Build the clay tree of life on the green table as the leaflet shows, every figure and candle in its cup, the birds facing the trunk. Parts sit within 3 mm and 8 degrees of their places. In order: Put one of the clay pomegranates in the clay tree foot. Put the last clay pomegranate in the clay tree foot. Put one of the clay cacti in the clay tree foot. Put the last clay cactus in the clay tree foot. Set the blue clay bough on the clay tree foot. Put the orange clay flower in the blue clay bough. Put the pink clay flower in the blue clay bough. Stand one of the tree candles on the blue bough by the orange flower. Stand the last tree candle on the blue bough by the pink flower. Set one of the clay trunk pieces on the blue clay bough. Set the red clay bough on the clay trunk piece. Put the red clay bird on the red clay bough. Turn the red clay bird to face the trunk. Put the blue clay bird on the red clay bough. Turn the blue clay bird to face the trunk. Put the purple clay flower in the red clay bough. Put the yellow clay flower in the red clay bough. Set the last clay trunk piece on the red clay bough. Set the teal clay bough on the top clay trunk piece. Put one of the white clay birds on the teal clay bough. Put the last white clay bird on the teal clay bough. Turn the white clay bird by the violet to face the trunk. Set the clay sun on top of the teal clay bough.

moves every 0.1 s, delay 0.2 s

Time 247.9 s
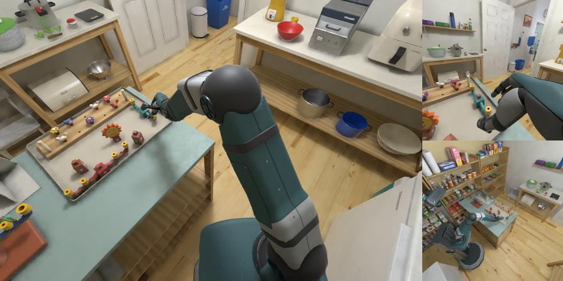C555 R440658396436576511505490599036t515512625i515582625m507543574e511562310 E500554

B513501524
R499500500 B521501537
R499501500500500500500 B527502547
B532502557
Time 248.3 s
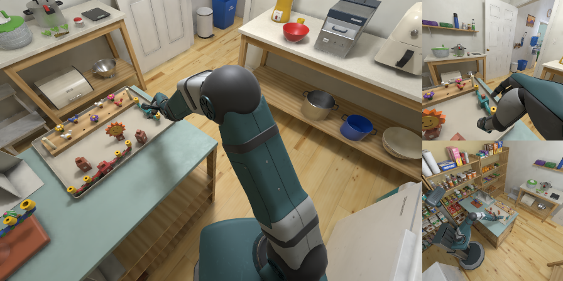C555 R440658396436576511504490599036t515512625i515582625m507543574e511562310 E500554

R499500499 B537502564
B540503570
B541503575
B540503575
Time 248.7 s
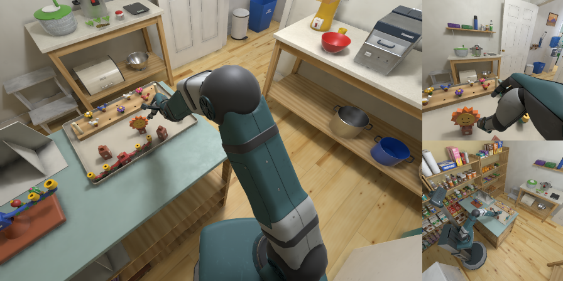C555 R439658395436576510504490599036t515512625i515582625m507543574e513562308 E500554

B539503571
B536503566
B532502557
B526502547
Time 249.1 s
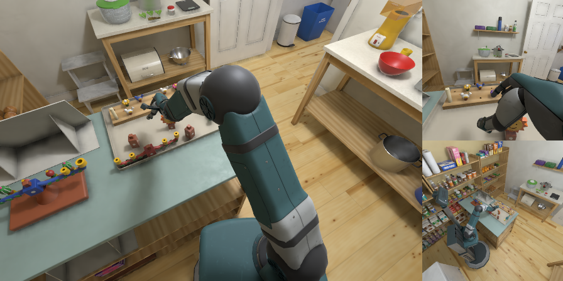C555 R439658395436576510504490599036t515512625i515582625m507543574e511562309 E500554

B519501535
R501499500 B511501522
hold
R502499500
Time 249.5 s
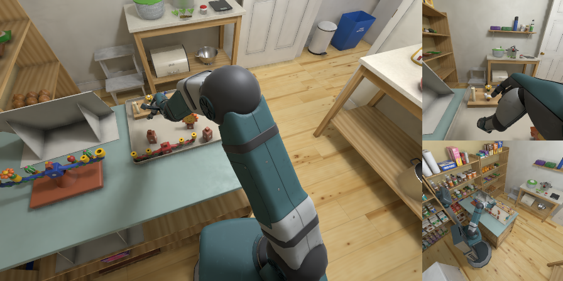C555 R439658395436576510504490599036t515512625i515582625m507543574e512562309 E500554

hold
R500500500
hold
hold
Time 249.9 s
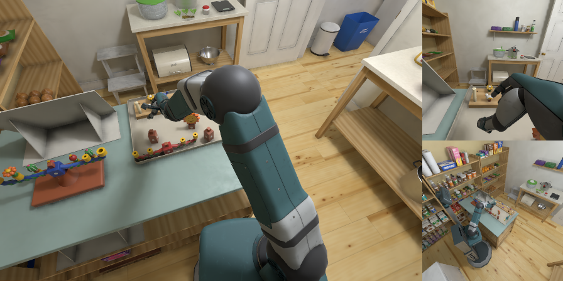C555 R440658396436576511505490599036t515512625i515582625m507543574e512562310 E500554

hold
hold
hold
R507502508500501500500 B500500500
R514504517501503499500
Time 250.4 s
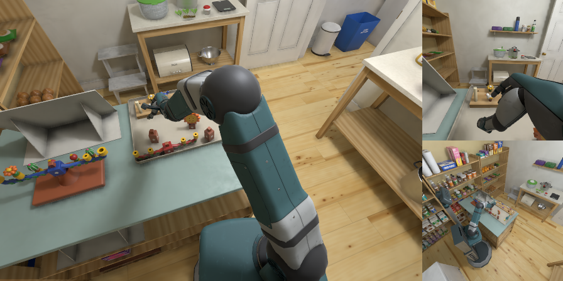C555 R440658395436576511504490599036t515512625i515582625m507543574e512562309 E500554

R521507527501504499500
R526509533501505499500
R530510538501506499500
R532510540501506499500
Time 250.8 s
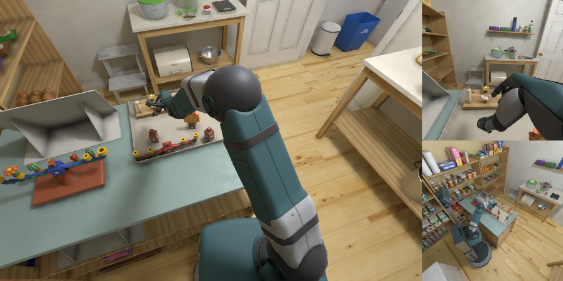C555 R445659402437577513508489599036t515512625i515582625m507543574e513564313 E500554

R533510540502506498500
R533510540502506498500
R533510541502506498500
R534510541501506499500
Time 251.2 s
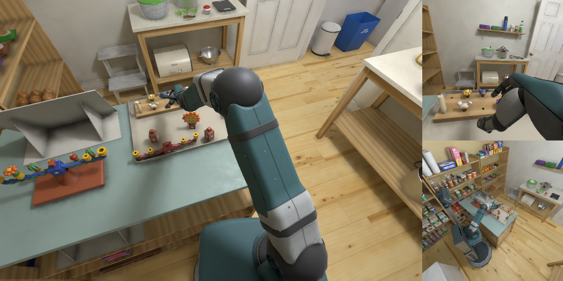C555 R457664418440578520516487598036t515512625i515582625m507543574e516570320 E500554

R534510541501506499500
R534510541502505498500
R533510540502505498500
R533510540501505498500
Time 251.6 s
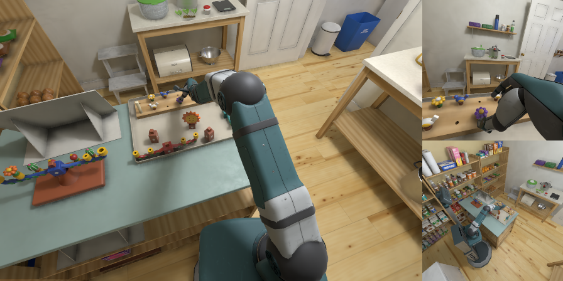C555 R469668433444579525523486596036t515512625i515582625m507543574e520579329 E500554

R533510540501505498500
R531510538502504498500
R527509532502504499500
R523508526501503499500
